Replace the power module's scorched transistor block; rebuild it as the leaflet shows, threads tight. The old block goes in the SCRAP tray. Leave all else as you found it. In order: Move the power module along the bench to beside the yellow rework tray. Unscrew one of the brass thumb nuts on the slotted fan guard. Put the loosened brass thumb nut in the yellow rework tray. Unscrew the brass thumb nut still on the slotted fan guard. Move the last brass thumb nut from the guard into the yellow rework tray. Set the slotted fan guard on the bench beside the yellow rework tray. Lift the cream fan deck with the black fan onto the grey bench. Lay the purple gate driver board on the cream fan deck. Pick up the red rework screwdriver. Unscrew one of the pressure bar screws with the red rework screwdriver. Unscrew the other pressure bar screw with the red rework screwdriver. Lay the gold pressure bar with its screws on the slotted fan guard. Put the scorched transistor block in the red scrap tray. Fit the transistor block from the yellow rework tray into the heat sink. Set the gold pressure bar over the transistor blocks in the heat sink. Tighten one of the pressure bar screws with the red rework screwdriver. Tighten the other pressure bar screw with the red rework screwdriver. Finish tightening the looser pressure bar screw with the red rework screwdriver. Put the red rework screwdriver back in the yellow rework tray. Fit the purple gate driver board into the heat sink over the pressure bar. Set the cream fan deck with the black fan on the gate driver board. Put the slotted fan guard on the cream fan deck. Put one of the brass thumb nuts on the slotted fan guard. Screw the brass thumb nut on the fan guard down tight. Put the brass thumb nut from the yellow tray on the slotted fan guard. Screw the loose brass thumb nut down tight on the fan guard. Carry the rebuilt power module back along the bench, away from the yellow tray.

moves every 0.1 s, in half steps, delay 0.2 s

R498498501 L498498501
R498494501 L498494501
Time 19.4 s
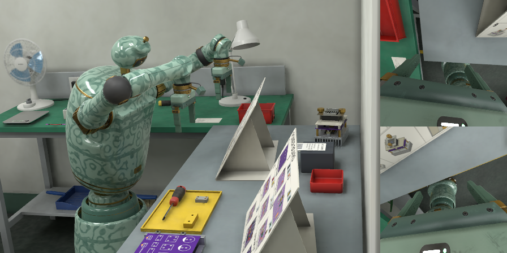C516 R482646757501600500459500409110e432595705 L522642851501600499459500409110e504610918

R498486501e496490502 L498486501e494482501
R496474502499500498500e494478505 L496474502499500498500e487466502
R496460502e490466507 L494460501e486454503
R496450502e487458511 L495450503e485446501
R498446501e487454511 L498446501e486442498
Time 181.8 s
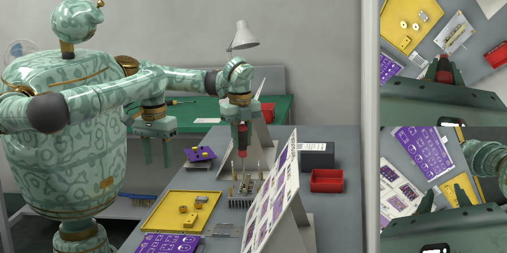C516 R469624605500600500415500553050e417571554 L527633656499600499594501534029e513600725

hold
hold
hold
L498502502500462500500
L498502502500422500500
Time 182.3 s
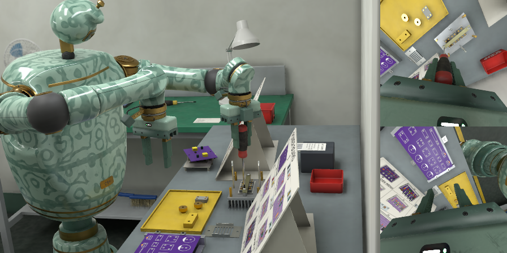C516 R469624605500600500415500553050e417571554 L527633656500600499589501546029e513599725

L500502500500394500500
L500502500502384500500e502476506
L500502500502380500500
L498502500500378500500
L498502502500376500500
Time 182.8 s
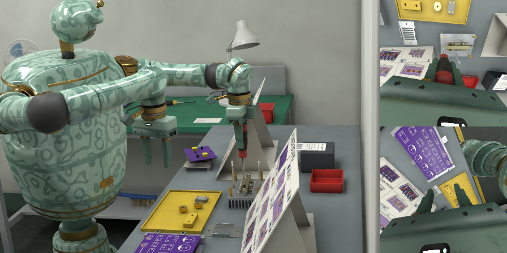C516 R469624605500600500415500553050e417571554 L527633656501600499530501595029e514594727

L498502500500378500500
L498502500500380502500
L498502500500380500500
L498502500500378500500
L498502500500378500500
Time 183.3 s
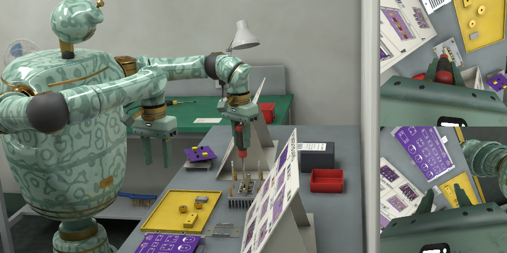C516 R469624605500600500415500553050e417571554 L527633656502600500428502570029e514586728

L498502500500378500500
L498502500500378500500
L498502500500378500500
L498502500500378500500
L498502500500380500500
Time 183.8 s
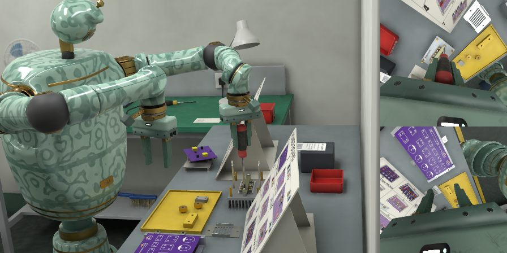C516 R469624605500600500415500553050e417571554 L527633656502600501406502467029e514577727

L498502500500378500500
L498502500500378500500
L498502500500380500500
L498502500500384500500
L498500500500396500500
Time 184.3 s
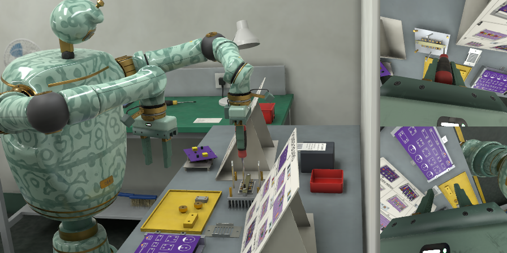C516 R469624605500600500415500553050e417571554 L527633656500600501487501401029e513569726

L498492500500440500500
L498486498500494500500
L498486500500552502500
L500492500500594502500
L500498500500616500500
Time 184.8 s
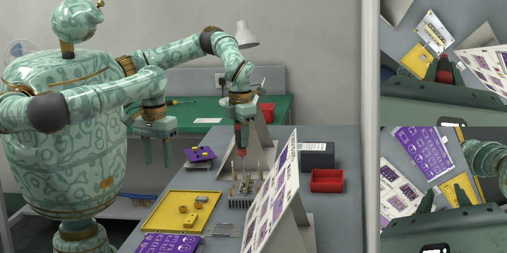C516 R469624605500600500415500553050e417571554 L526632656499600501536501407029e512564726

L500498500498620500500
L500498502498622500500
L500498502500622502500
L500500500500622500500
L500500498498620500500
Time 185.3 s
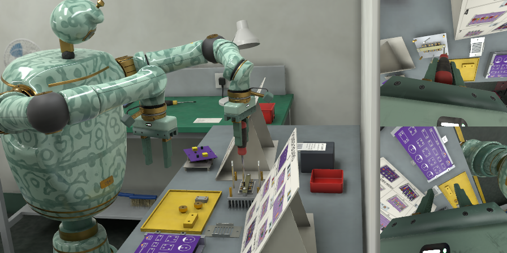C516 R469624605500600500415500553050e417571554 L527631656500600501437501422029e513571727

L498500500498622500500
L498498502500622502500
L500498500500622500500
L500500498500622500500
L500500500498620500500
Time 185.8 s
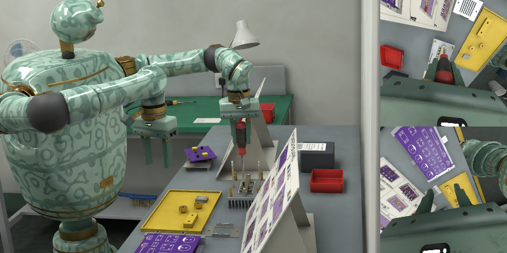C516 R469624605500600500415500553050e417571554 L527631656501600501402501521029e514579728

L498498500498620502500
L498498500500622502500
L498500500500622500500
L500500500498622500500e498540496
L500500500498622500500
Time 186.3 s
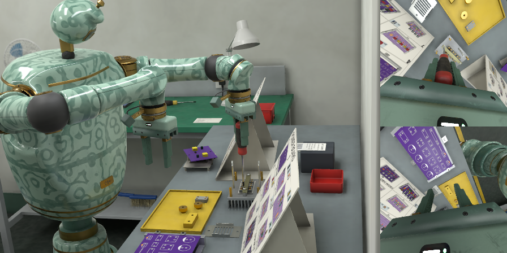C516 R469624605500600500415500553050e417571554 L527631656501600499474501597029e514587727

L498500500500620500500
L498498500500620500500
L498498500500614502500
L498500500498602502500
L498508500498566500500e498516496
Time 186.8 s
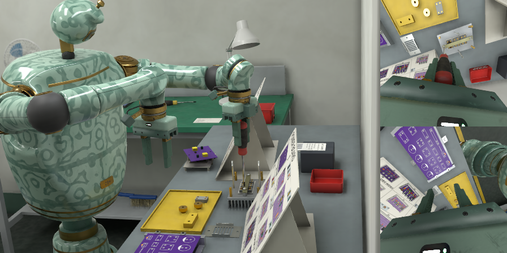C516 R469624605500600500415500553050e417571554 L527631656500600499574501567029e514596726

L498514500500528500500
L500510500500490500500
L498506500500470500500
L498502500500474500500
hold
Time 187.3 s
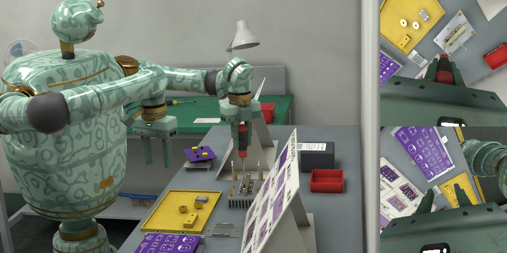C516 R469624605500600500415500553050e417571554 L527633656499600499592501539029e513600725

hold
hold
L498502502500462500500
L498502502500422500500
L500502500500394500500
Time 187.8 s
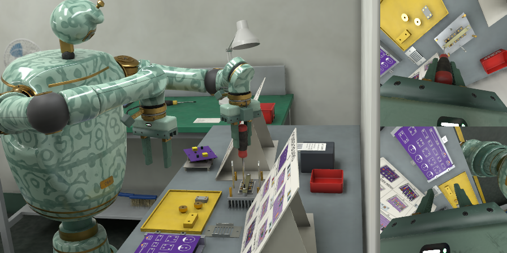C516 R469624605500600500415500553050e417571554 L527633656500600499588501548029e513599725

L500502500502384500500
L498502500502380500500
L498502500500378500500
L498502502500378500500
L498502500500378500500e500476504
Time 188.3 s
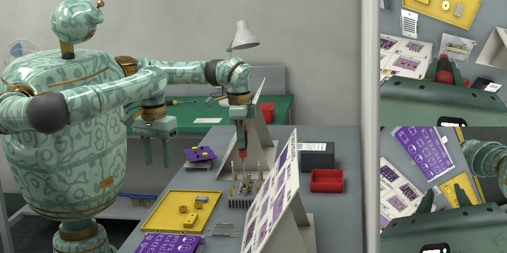C516 R469624605500600500415500553050e417571554 L527633656502600499508501600029e514592727

L498502500500378500500
L498502500500378500500
L498502500500378500500
L498502500500378502500
L498502500500380500500
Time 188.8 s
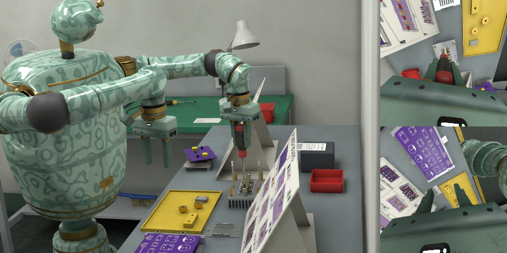C516 R469624605500600500415500553050e417571554 L527633656502600500414502552029e514584728

L498502500500378500500
L498502500500378500500
L498502500500378500500
L498502500500380500500
L498502500500380500500
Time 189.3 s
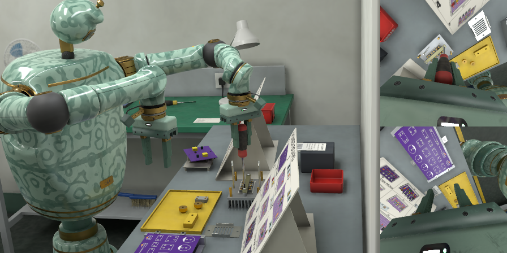C516 R469624605500600500415500553050e417571554 L527633656501600502415502447029e514575727

L498502498500378500500
L498502498500380500500
L498502498500384500500
L498500500500396500500
L498492500500440500500
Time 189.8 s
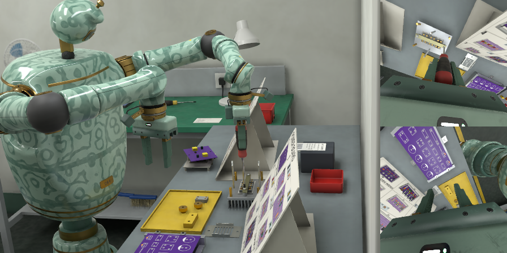C516 R469624605500600500415500553050e417571554 L527633656499600501508501400029e513568726

L498486500500494500500
L498486500500552500500
L498492500498594502500
L500496500498616502500
L500498500500620500500
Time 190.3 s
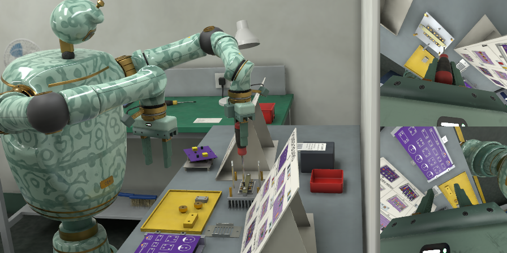C516 R469624605500600500415500553050e417571554 L526631656499600501520501402029e512564726

L500500500500620500500
L500500500500622500500
L500500502498622502500
L500498502498622502500
L500498500500622500500
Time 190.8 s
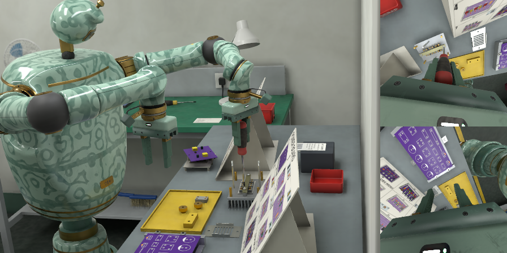C516 R469624605500600500415500553050e417571554 L527631656500600502422501437029e513572727

L498500500500622500500
L498500500498622500500
L500500500498622500500
L500500500500620500500
L498500500500620502500
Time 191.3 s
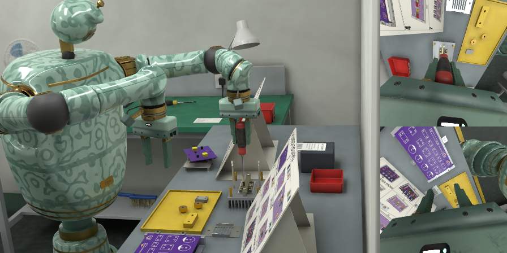C516 R469624605500600500415500553050e417571554 L527631656501600500409501542029e514581728

L498498500500622502500
L498498500498622500500
L498500500498620500500
L498500500500620502500
L500498498500622502500
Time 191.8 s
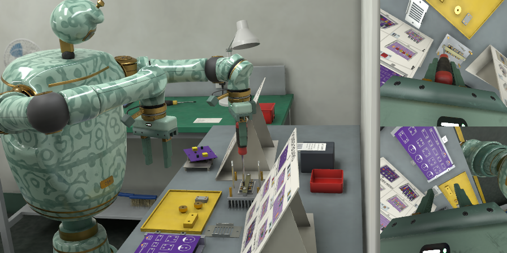C516 R469624605500600500415500553050e417571554 L527631656501600499496501600029e514589727

L500498498498620500500e495540488
L498500500498616500500
L498502502500602500500
L498508500500566500500e498512498
L498514500500526500500e500504504
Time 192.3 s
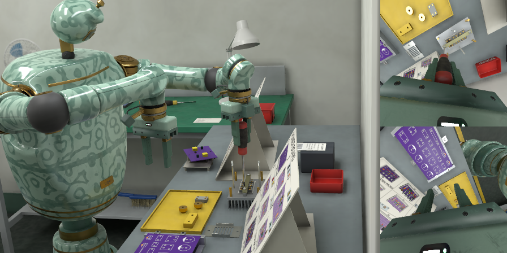C516 R469624605500600500415500553050e417571554 L527631656500600498586501552029e513598725

L498510500500490500500
L498504500500472500500
L500502500500476500500
hold
hold
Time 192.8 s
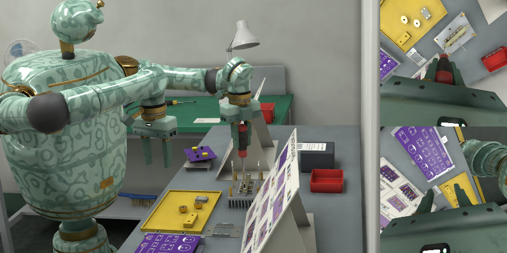C516 R469624605500600500415500553050e417571554 L527633656500600499590501544029e513599725

hold
L498502500500462500500
L498502500500422500500
L498502500500396500500
L500502500500386500500
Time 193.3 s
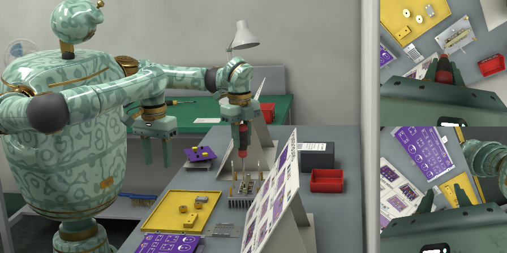C516 R469624605500600500415500553050e417571554 L527633656500600498579501561029e513598726

L500502500500382500500
L498502500500380500500
L498502500500380500500
L498502500500380500500
L498502500500380500500e500478500
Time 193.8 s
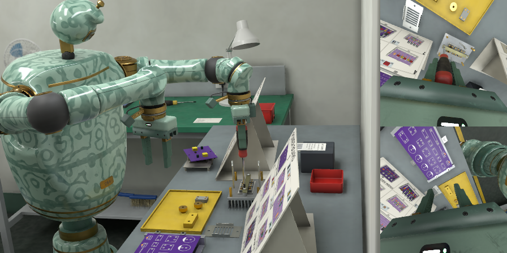C516 R469624605500600500415500553050e417571554 L527633656502600499488501599029e514589728

L498502500500380500500
L498502500500378500500
L498502500500380500500
L498502500500380500500
L498502500500380500500
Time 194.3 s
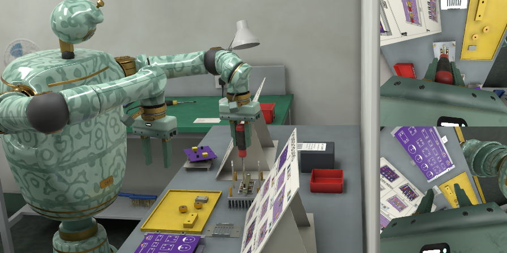C516 R469624605500600500415500553050e417571554 L527633656502600501407502536029e514582727

L498502500498380500500
L498502500500382500500
L498502498500382500500
L498502498500380500500
L498502500500380500500
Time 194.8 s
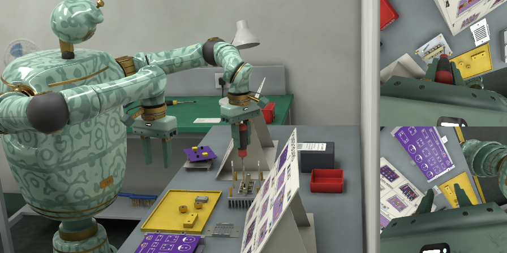C516 R469624605500600500415500553050e417571554 L527633656500600502424501435029e514574727

L498502500500380500500
L498502500500382500500
L498500498500390500500
L498492498500426500500
L498484500500472500500
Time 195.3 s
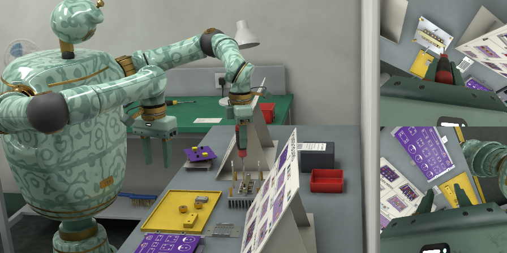C516 R469624605500600500415500553050e417571554 L527633656498600501522501402029e512566726

L498484500498532500500
L498492502498580500500
L500500502500608500500
L500500500500618500500
L500498500500618500500
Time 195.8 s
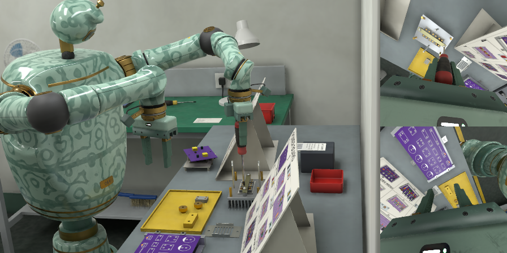C516 R469624605500600500415500553050e417571554 L526631656499600500508500400029e512565726

L500498500500618502500
L500500500500620502500
L500500500498620500500
L500500500498620500500
L498498500500620500500
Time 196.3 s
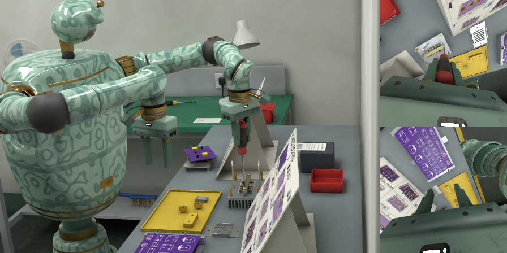C516 R469624605500600500415500553050e417571554 L527631656500600501416501446029e514573727

L498498500500620500500
L500498500498620500500
L500500500498618502500
L500500500500616500500
L498500500500604500500
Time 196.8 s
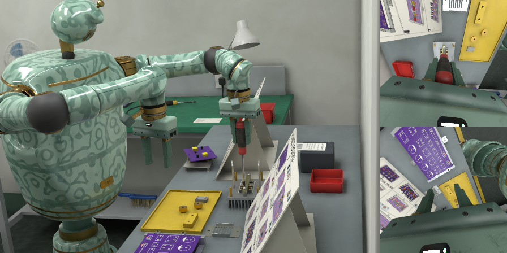C516 R469624605500600500415500553050e417571554 L527631656501600500413501550029e514581728

L498498500500584500500
L498498500500550500500
hold
hold
L498498500500500500500
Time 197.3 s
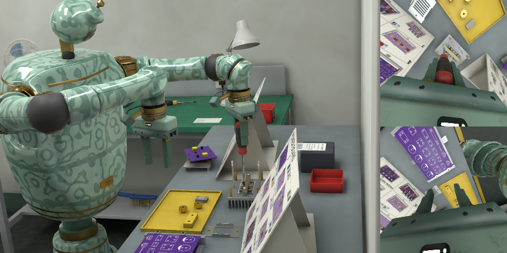C516 R469624605500600500415500553050e417571554 L527631656502600499468501595029e514587727

L498500500
L500504500
L500508500
L500510502500496500500
L498508502500490500500
L498506500500480500500
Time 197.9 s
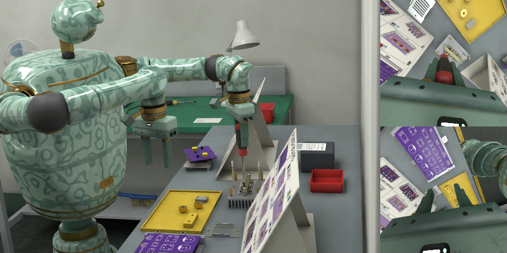C516 R469624605500600500415500553050e417571554 L527632656501600499468501595029e514588727

L498502500500474500500
L500502500500482500500
hold
hold
hold
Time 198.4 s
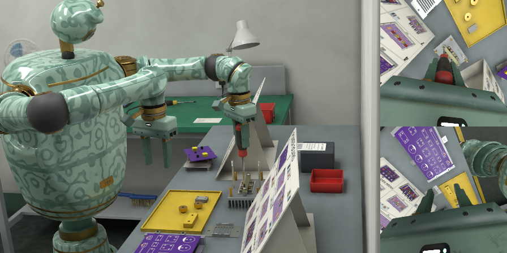C516 R469624605500600500415500553050e417571554 L527633656502600500454501589029e514587727

L498502500500468500500
L498502500500434500500
L498502500500410500500
L500502500498398500500
L500502500500394500500
L498502500500392500500
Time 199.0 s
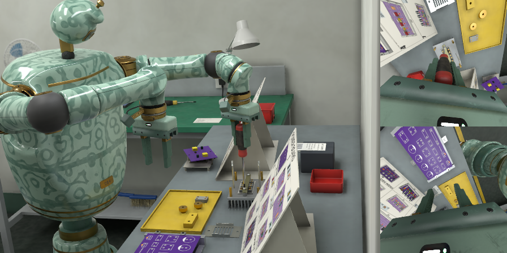C516 R469624605500600500415500553050e417571554 L527633656502600501423501564029e514584727

L498502500500392498500
L498502500500392498500
L500502500500394498500
L500502500500394500500
L500502500500394500500
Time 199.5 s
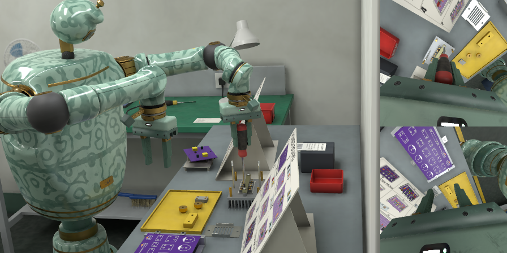C516 R469624605500600500415500553050e417571554 L527633656501600502404501473029e514577727

L498502500500396498500
L498502500500408498500
L500502500500426500500
L500502500500456500500
hold
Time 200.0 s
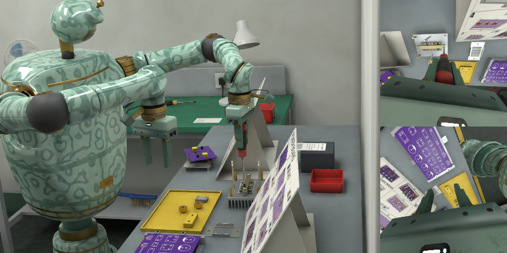C516 R469624605500600500415500553050e417571554 L527633656499600502463501407029e513570726

hold
hold
L500480500
L500460502498506500500
L500450506498526500500
